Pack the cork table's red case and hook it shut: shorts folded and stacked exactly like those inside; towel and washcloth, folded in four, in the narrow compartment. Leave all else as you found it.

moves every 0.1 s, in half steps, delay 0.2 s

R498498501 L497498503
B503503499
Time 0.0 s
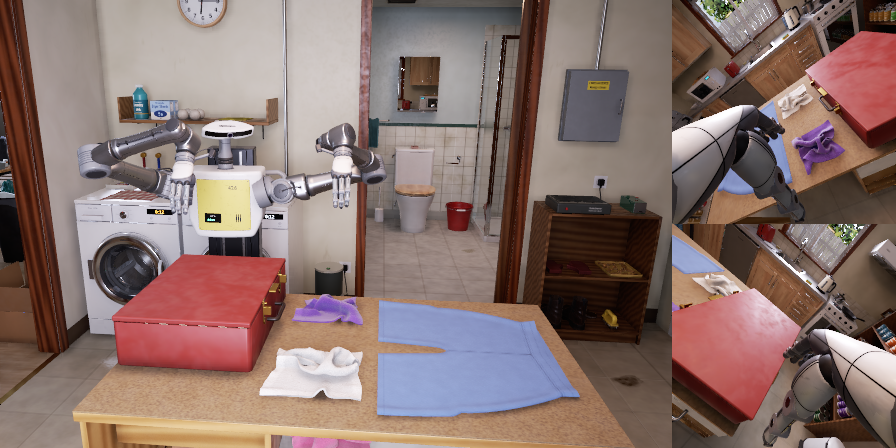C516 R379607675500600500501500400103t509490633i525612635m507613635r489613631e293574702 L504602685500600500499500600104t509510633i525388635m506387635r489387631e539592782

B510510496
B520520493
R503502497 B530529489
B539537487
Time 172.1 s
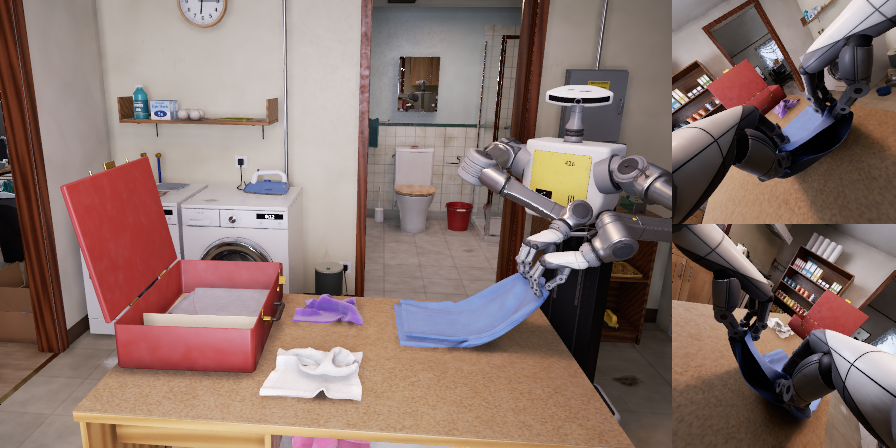C516 R645638612476596486409472469002t518548632i518567636m506565636r488560632e617569685 L643638584477596515590527465000t519447630i526435636m507436636r489443632e762595582

R473442513t504532481e484434519 L478442513499496502500t503472483
R475446514500496500500t504532481e481450522 L477446514499496502500t503472483
R473444513t504532481e479460525 L476446512500496500500t503472483
R472444513500496500500t504532481 L476446512500496500500t503472483
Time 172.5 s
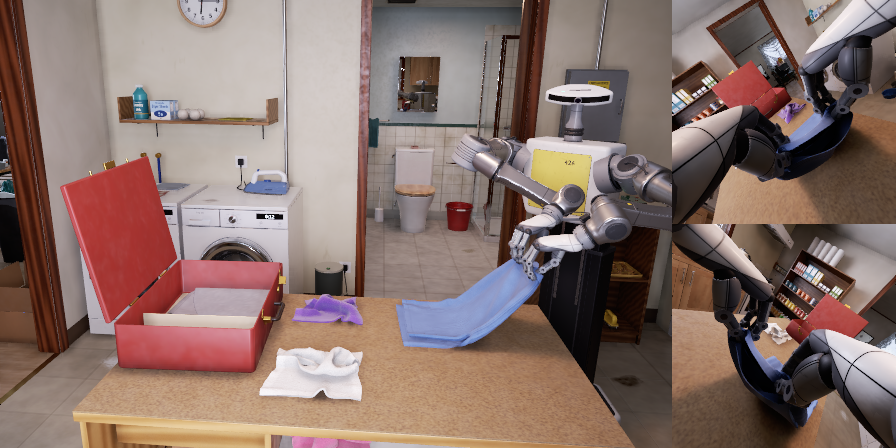C516 R640628613476596486410473466002t518548632i518567636m506565636r488560632e614559688 L638628586476596514591527468000t519447630i526435636m507436636r489443632e759590581

R472444513500496500500t504532481 L478446513500496500500t503472483
R474446511t504532481 L478444513500496500500t503472483
R481458509499498502500t504532481 L483456510t503472483
R492478506t504532481 L492478506t503472483
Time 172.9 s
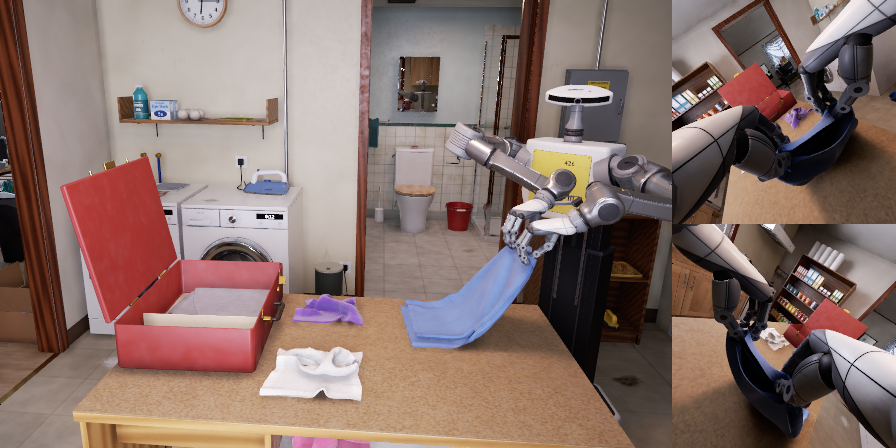C516 R634616616477596485411473463002t518548632i518567636m506565636r488559632e608549695 L633616588476596513592527471000t519447630i526435636m507436636r489443632e753586580

Rt504532481 Lt503472483
R501498502t504532481 Lt503472483
Rt504532481 Lt503472483
Rt504532481 Lt503472483
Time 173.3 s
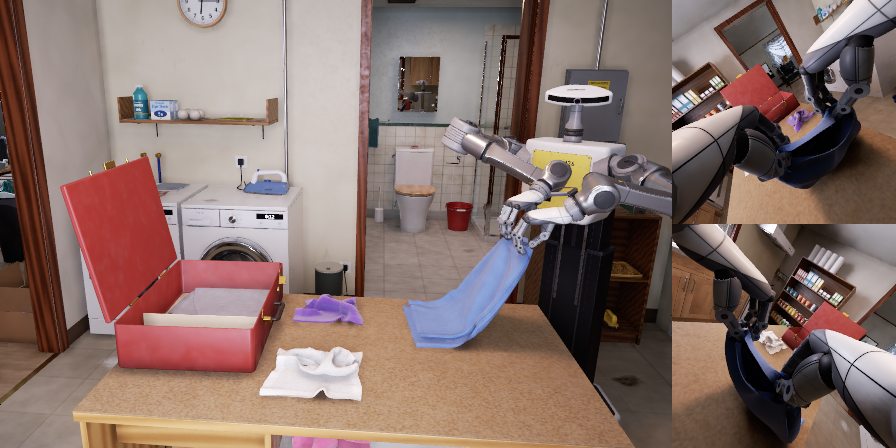C516 R632612616476596484412472463002t518548631i518567636m506565636r488559632e607548696 L631612588476596513592527472000t519447630i526435636m507436636r489443632e752585579

R500494506t504532481 L500494506t503472483
R501482504t504532481e502484501 L501484504t503472483e498488501
R501468502t504532481e502468499 L501468502t503472483e496472499
R501454502t504532481e500458500 L501452502t503472483e496462501
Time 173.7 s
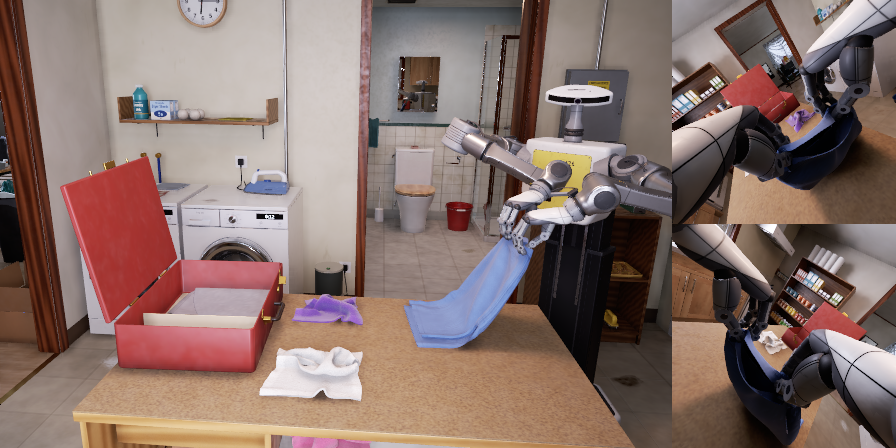C516 R632612616476596484412472463002t518548631i518567636m506565636r488559632e607547696 L631612588476596513592527471000t519447630i526435636m507436636r489443632e752584579

R503444505t504532481e500454500 L501444504t503472483e494456500
R501444504t504532481e499454502 L501444504t503472483e494454500
R501454504t504532481e500460500 L501454504t503472483e496460501
R499460504t504532481e501464498 L501460504t503472483e496464501
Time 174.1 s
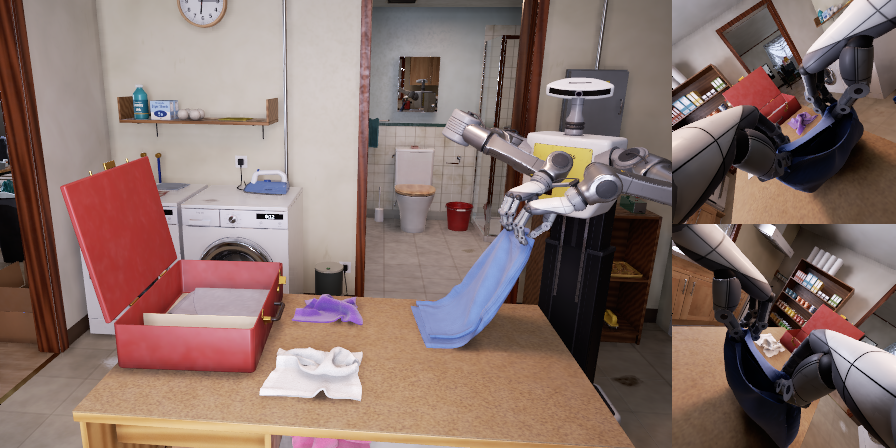C516 R632602616476596484412472463002t518548631i518567636m506565636r488559632e607537697 L631603588476596513592527471000t519447630i526435636m507436636r489443632e752574579

R501458502t504532481e501462498 L499458502t503472483e496462501
R501456502t504532481e500460500 L499456502t503472483e496462501
R501458504t504532481e500462500 L501458504t503472483e496464501
R501458504500500500500t504532481e498464499 L501458504t503472483e496464501
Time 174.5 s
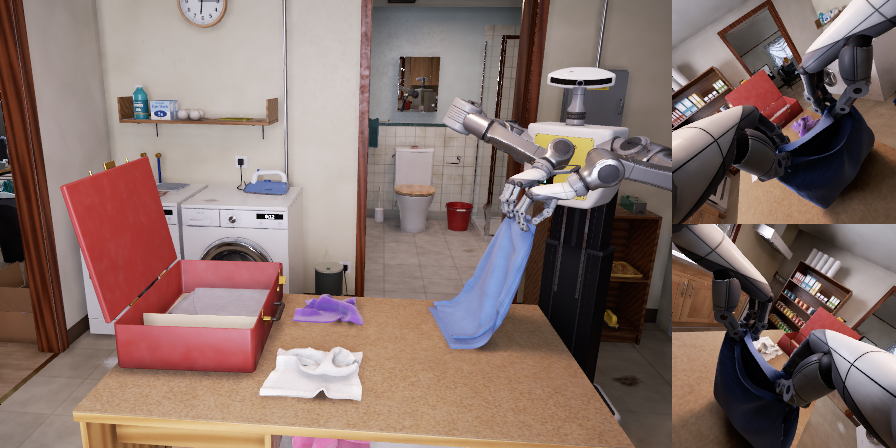C516 R632594616476596484412472463002t518548631i518567636m506565636r488559632e607529696 L631594588476596513592527472000t519447630i526435636m507436636r489443632e752566579

R501454504t504532481e498460499 L501454504t503472483e496460501
R501454504t504532481e501458498 L501456504t503472483e496458501
R501466504t504532481e501464496 L501466504t503472483e496464501
R501482504t504532481 L501482504t503472483
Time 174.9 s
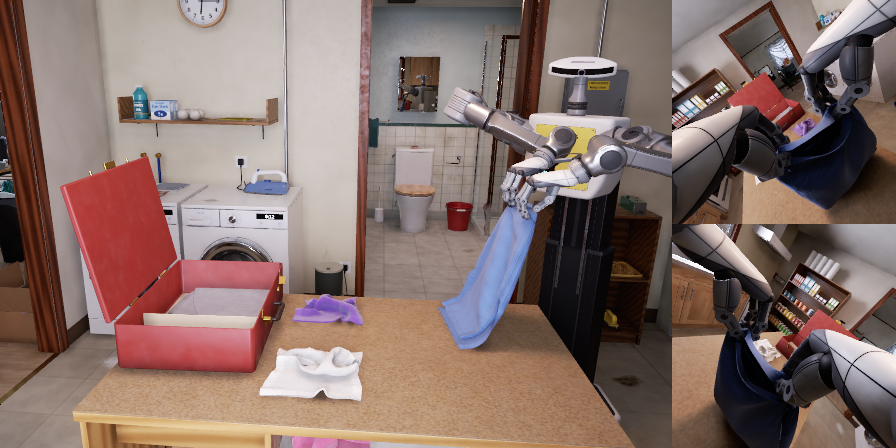C516 R632585616476596484412472462002t518548631i518567636m506565636r488559632e607520696 L631585588476596513592527472000t519447630i526435636m507436636r489443632e752557579

Rt504532481 Lt503472483
Rt504532481 Lt503472483
Rt504532481 Lt503472483
Rt504532481 Lt503472483
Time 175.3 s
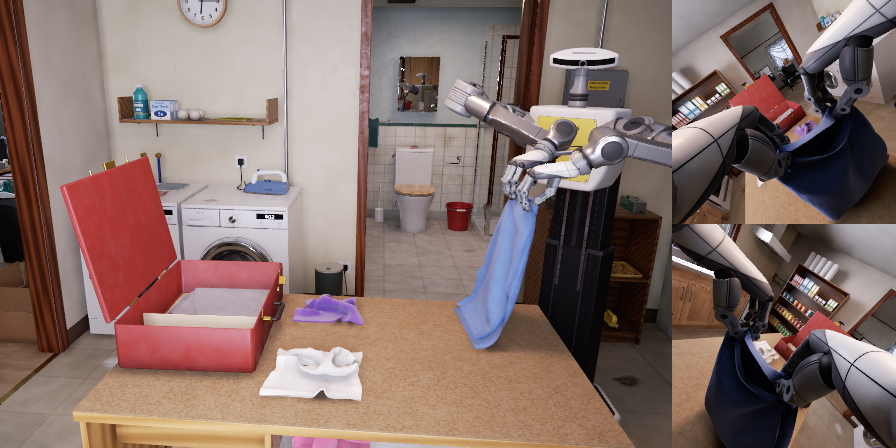C516 R632583616476596485412472462001t518548631i518567636m506565636r488559632e607518696 L631583588476596513592527471000t519447630i526435636m507436636r489443632e752555579

Rt504532481 Lt503472483
Rt504532481 Lt503472483
Rt504532481 Lt503472483
R499494504t504532481 L499494504t503472483
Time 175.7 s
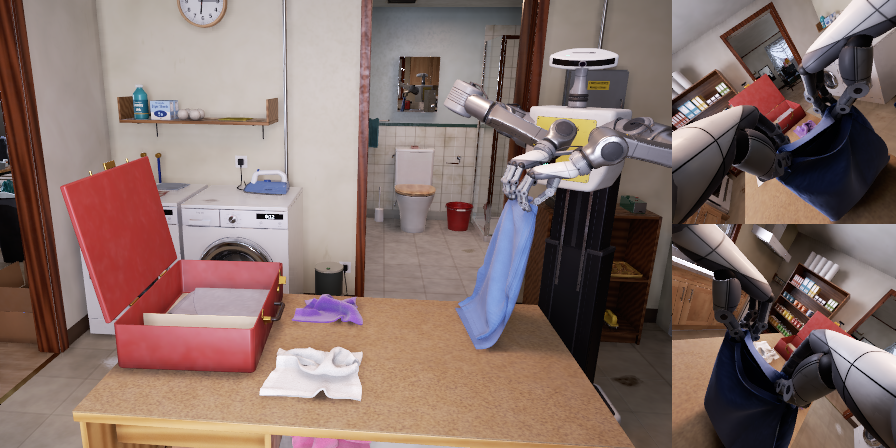C516 R632582616476596484412472463001t518548631i518567636m506565636r488559632e607517696 L631583588476596513592527471000t519447630i526435636m507436636r489443632e752555579

R490478508500498500500t504532481 L490478506499496502500t503472483
R478458511499496502500t504532481 L480458511t503472483
R471446515499496502500t504532481 L475446514499494502500t503472483
R469446516499496502500t504532482 L475446514499494502500t503472483
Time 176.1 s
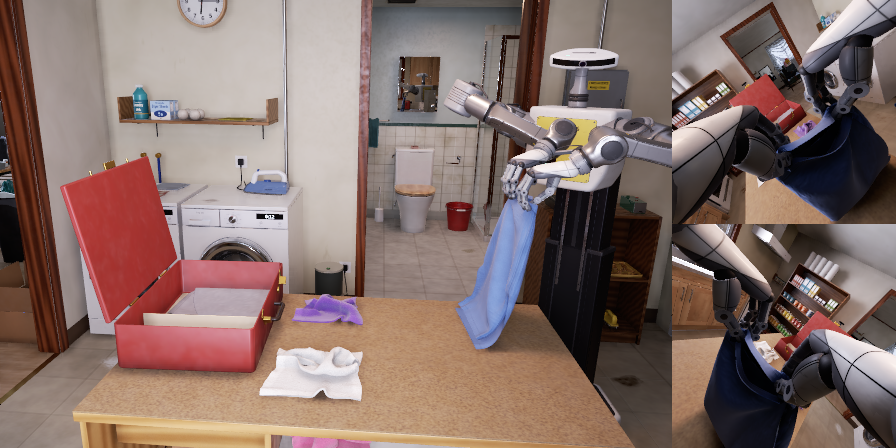C516 R631580616476596484412472462001t518548631i518567636m506565636r488559632e605515699 L630580588475596513592528473000t519447630i526435636m507436636r489443632e751553579

R469448514499494502500t504532482e483470533 L476446512499494502500t503472483
R470448510499494502500t504532481e485470533 L478448513499496502500t503472483
R470448510498496501500t504532481r500499499e485474533 L478448513501496504500t503472483
R470448512498496501500t504532481e482478534 L476450512501494504500t503472483
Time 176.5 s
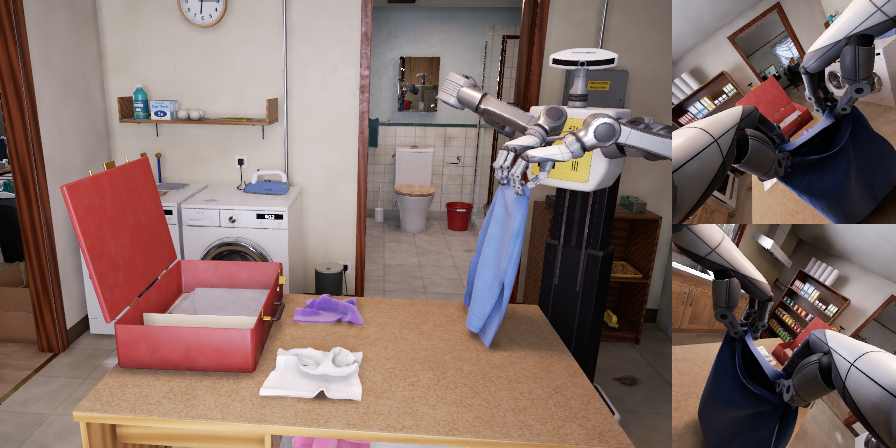C516 R624570618476595483414471458001t518548632i518567636m506565636r488559632e602509706 L624570590474596512593529476000t519447630i526435636m507436636r489443632e745550579

R469448514499496502500t504532481e485478533 L475450514t503472483
R469450516499494502500t504532481e484480535 L477450516499494502500t503472483
R468454518499490502500t504532481e480484542 L480452519499490502500t503472483
R468456518498486501500t504532481e474488549 L481456522499484504500t503472483
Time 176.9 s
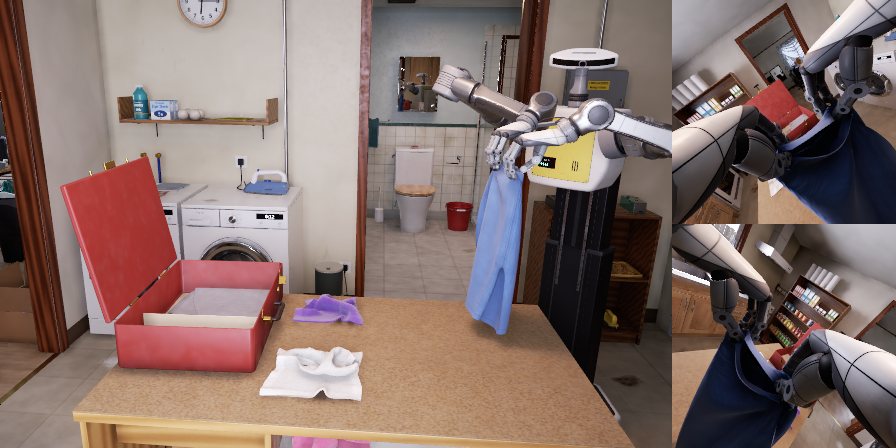C516 R618560620475595482415470456001t518548631i518567636m506565636r488558631e598504713 L619560592471595512593530479000t519447630i526435636m507436636r489443632e740546579

R467458520498482501500t504532481e473492553 L481458522499482504500t503472483
R466458520499482502500t504531481 L483458522499482502500t503472483
R466460520499482502500t504531481 L483462524499482502500t503472483
R464460519498482501500t504531482 L483460524499482502500t503472483
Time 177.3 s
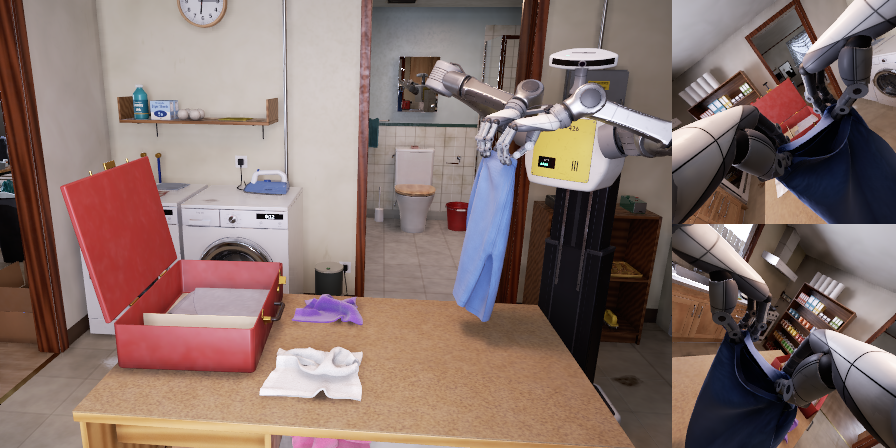C516 R611551623477595478421468448001t518548631i518568636m505565636r488558631e593501724 L615551595469595508594532490000t519447630i527435636m507436636r489443632e736542579

R466462520498482501500t504531482 L483462524499482502500t503472483
R465462521499482502500t504531482 L482460526499482502500t503472483
R465460521499482502500t504531482 L482462526499482502500t503472483
R465460521498482501500t504531482 L483462524499482502500t503472483
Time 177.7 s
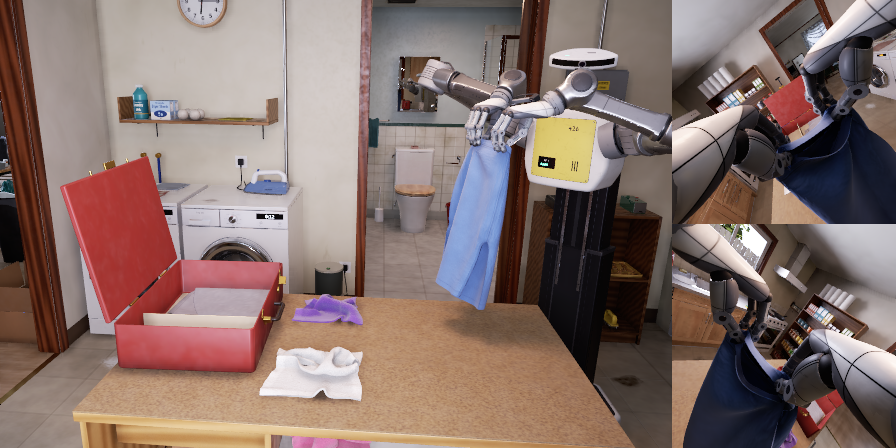C516 R604544626479594475429467438001t518548631i517568636m505565636r488558631e589500735 L611544599467594504594533502000t519447630i527435636m507436636r489443632e731539580

R465464521498482501500t504531482e486498552 L484464527499482502500t503472483
R465466521498482501500t504531482 L484466529499482502500t503472483
R467470522498482499500t504531482 L483470531499482502500t503472483
R466474524498482499500t504531482 L483476533499482502500t503472483
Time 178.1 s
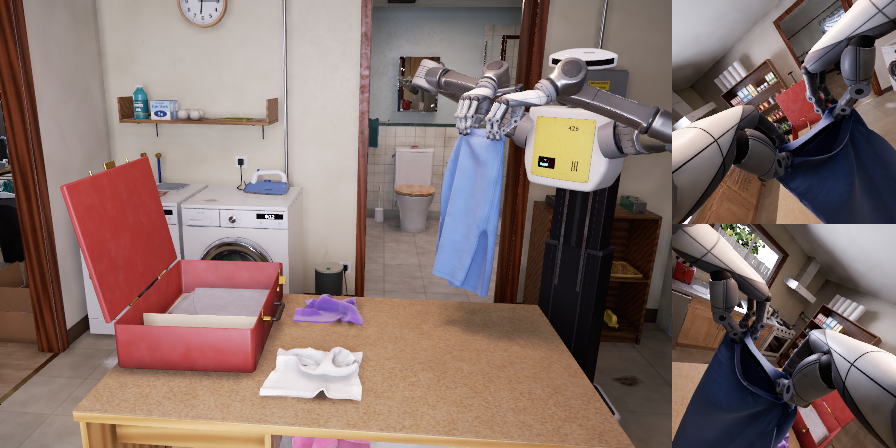C516 R597538629481594472436466431001t518549631i517568636m505565636r488558631e586500744 L608538603466594500593534513000t519447630i527435636m507436636r489443632e726536581

R466476524498480501500t504531482 L482478536499480502500t503472483
R466480524498480501500t504531482 L482480536499480502500t503472483
R468480524498480499500t504531482 L484482537498480501500t503472483
R468480524498480499500t504531482 L484482537498480501500t503472483
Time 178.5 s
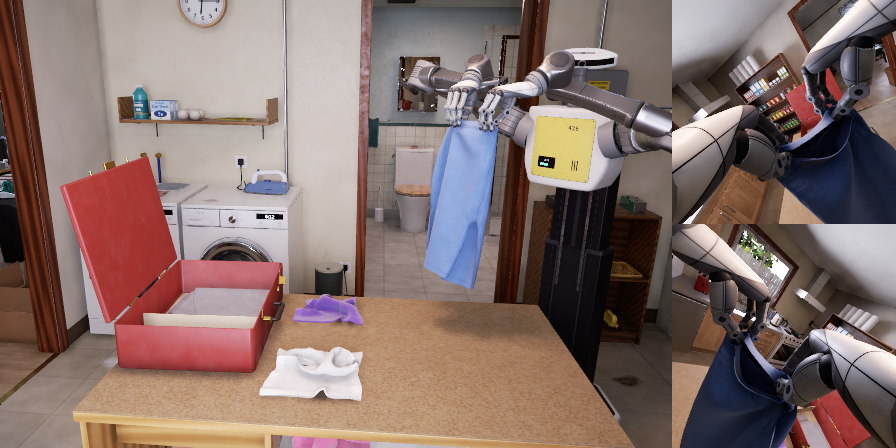C516 R590533633484594469446465423001t519549631i517568636m505565636r488558631e584501754 L604533609465594496590535525000t519447630i527435636m507436636r489443632e718533583

R468480526499480502500t504531482 L484482537499480502500t503472483
R468482526499480502500t504531482 L483482539499482502500t503472483e452476524
R468482524498480501500t504531482 L484480537498482501500t503472483
R469482523498480499500t504530482e502500530 L484482535498480501500t503472483
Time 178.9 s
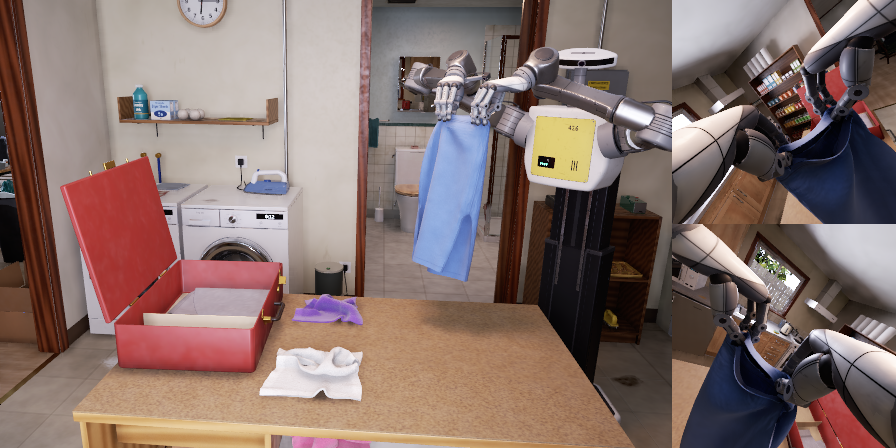C516 R582529638489593466459464416001t519549631i517568636m505565636r488558631e583502766 L600529617465593490585536539000t519447630i527435636m507436636r489443632e706528588

R469480523498480499500t504530482e503496526 L484482537500480500500t503472483
R469480523498480501500t504530482i504472488 L484482537499480502500t503472483
R469480523499482502500t504530482 L484480537499480502500t503472483
R471484521500482500500t504531482 L487484534498482501500t503472483
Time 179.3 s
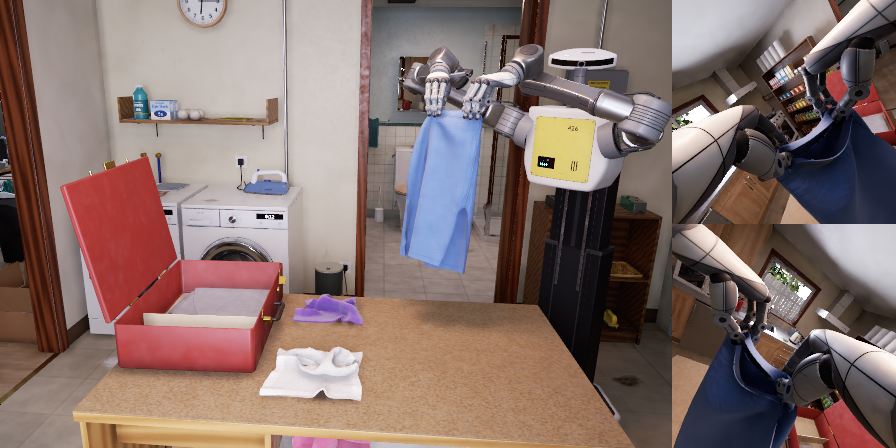C516 R575526642494593463472463411001t519549631i518568636m505565636r488558631e583502772 L595525624466593485578537550000t519447630i527435636m507436636r489443632e696523594

R484488514500488500500t504532482i493475489m500484493r500499500 L494488521498488501500t503472483
Rt504532482 Lt503472483
Rt504532481 Lt503472483
Rt504533480i489479490m498483492r500498500 L507498498t503472483
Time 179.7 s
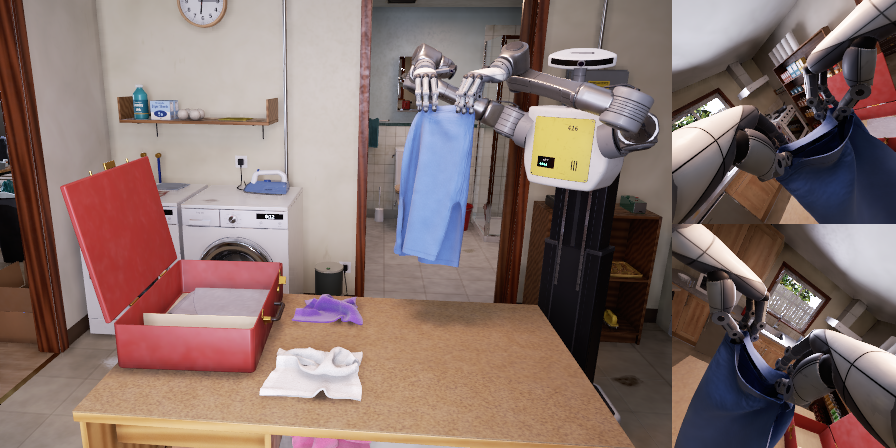C516 R569523646498593462481463409000t518549632i532562635m508565636r488558631e583503775 L592523629467592480572538557000t519447630i527435636m507436636r489443632e690520599

Rt504533481i489479491 Lt503472483
Rt504533481 Lt503472483
Rt504534480m498483492 L504498501t503472483
Rt504534480m498482492 Lt503472483
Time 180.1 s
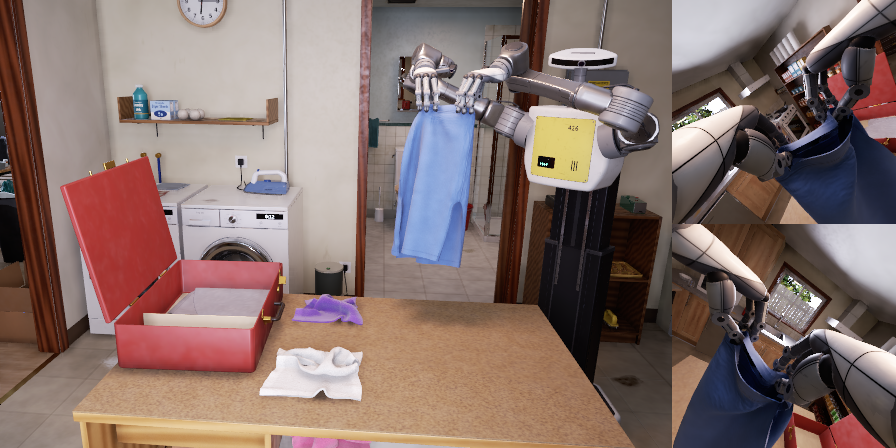C516 R570523645498593463481463409000t518549632i533561635m508565637r488556631e583502774 L593523629467592480572538557000t519447630i527435636m507436636r489443632e690520599

Rt504534480i488479490 Lt503472483
Rt504534480r500499500 L507498498t503472483
Rt504534480i489477490 Lt503472483
Rt504534480i491475488 Lt503472483
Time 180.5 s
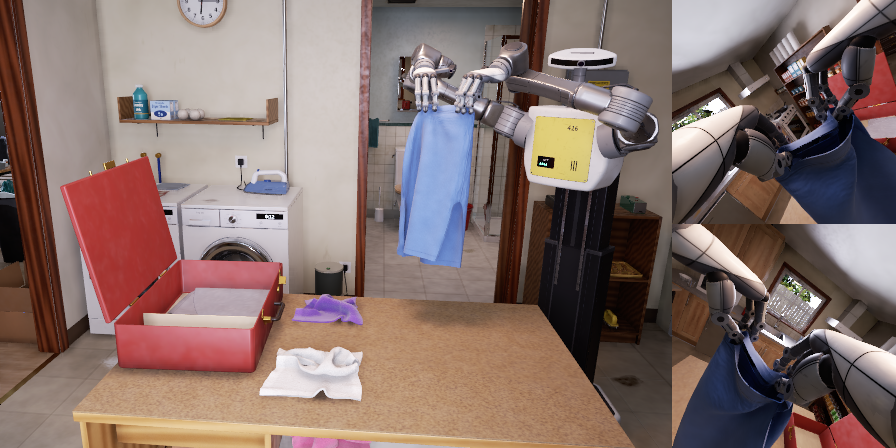C516 R570523645498593463481463409000t519549632i530562636m506564637r488556631e583503775 L592523629467592480572538557000t519447630i527435636m507436636r489443632e690520598

Rt504533480 Lt503472483
Rt504534480 Lt503472483
Rt504534480 Lt503472483
R504496501t504534480 Lt503472483
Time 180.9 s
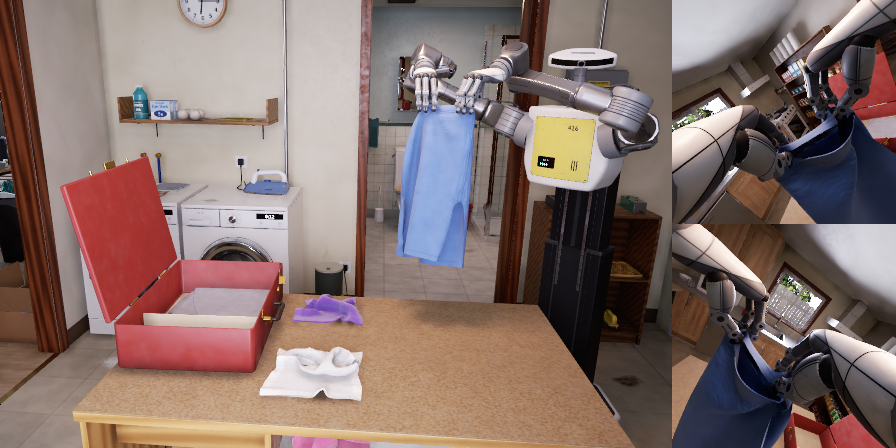C516 R570523645498593463481463409000t519550632i529563636m506564637r488555631e583503774 L593523629467592480572538557000t519447630i527435636m507436636r489443632e690520598

Rt504534480 Lt503472483
Rt504534480i491474488 Lt503472483
Rt504534480r500499500 Lt503472483
Rt504534480 Lt503472483
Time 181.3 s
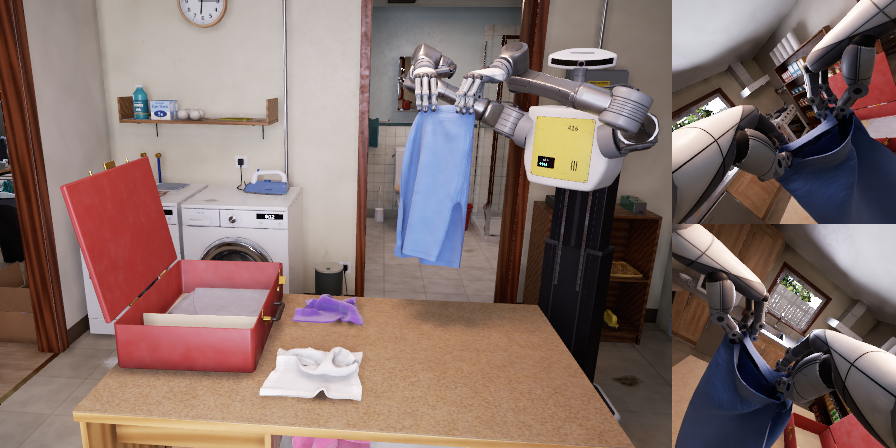C516 R570523645498593463481463409000t519550632i529563636m506564637r488555631e583503774 L593523629467592480572538557000t519447630i527435636m507436636r489443632e690520598

Rt504534479m499482491 Lt503472483
Rt504534479 Lt503472483
Rt504534479 Lt503472483
Rt504534480 Lt503472483
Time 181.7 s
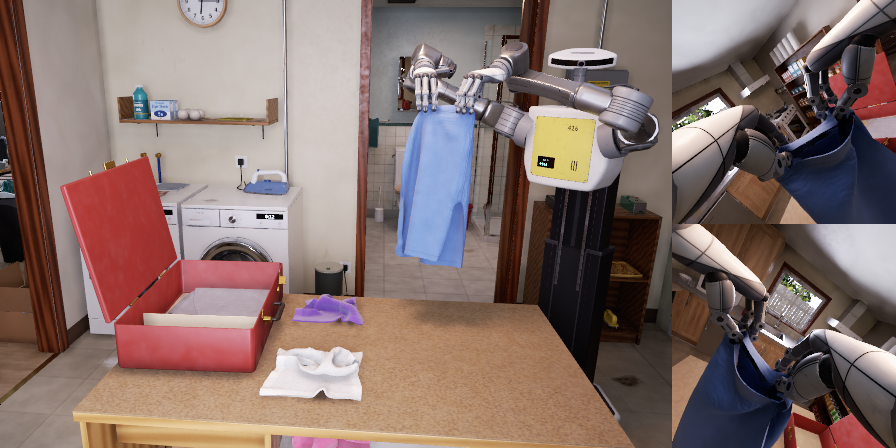C516 R570523645498593463481463409000t519550632i530563636m505564637r488554631e583502775 L593523629467592480572538557000t519447630i527435636m507436636r489443632e690520598

Rt504534479 Lt503472483
Rt504534479 Lt503472483
Rt504534479i490473488 Lt503472483
Rt504534479 Lt503472483
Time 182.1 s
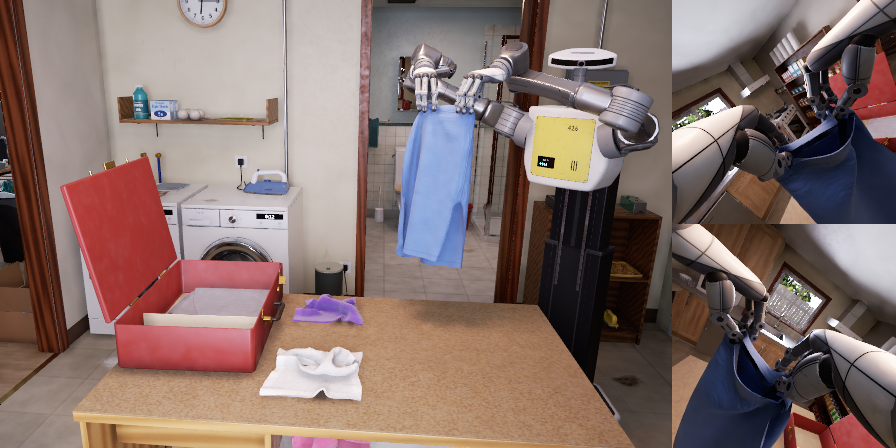C516 R570523645498593463481463409000t519550632i530563636m504562637r488554631e583502774 L593523629467592480572538557000t519447630i527435636m507436636r489443632e690520598

Rt504534479 Lt503472483
Rt504534479i491473487 Lt503472483
Rt504534479 Lt503472483
Rt504534479 Lt503472483
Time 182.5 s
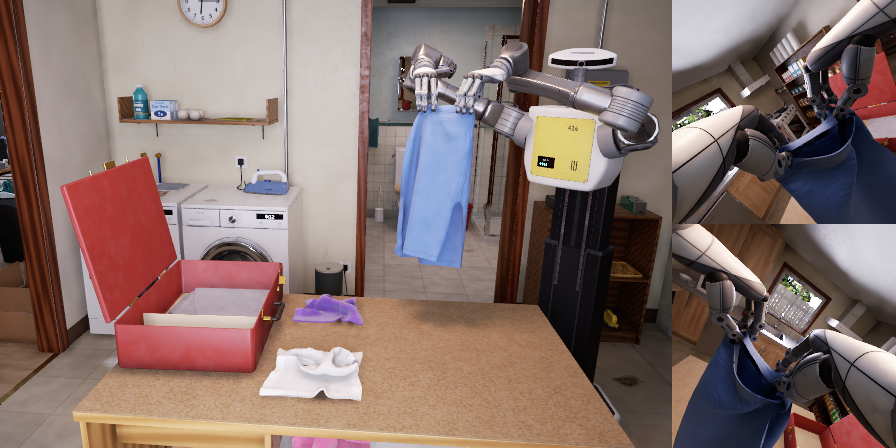C516 R570523645498593463481463409000t519550632i529563637m504562637r488554631e583502775 L593523629467592480572538557000t519447630i527435636m507436636r489443632e690520598

Rt504534479 Lt503472483
Rt504534479 Lt503472483
Rt504534479 Lt503472483
Rt504534479 Lt503472483
